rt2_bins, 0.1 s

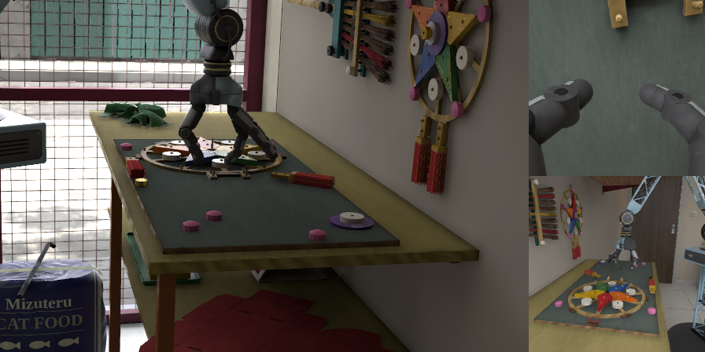R 559 -161 83, 1 0 -100, 76 -65 1, 43, tips 0 -35 176, 30 125 157, 0 31 178, -30 125 156. Base. Camera -670 -1577 517, 68 69 -25, 72 -69 5

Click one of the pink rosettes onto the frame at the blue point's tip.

0 114 115 128 129 129 126 184 128 128 128 128 128 128 128 128 128 128 128 128 128 128 128
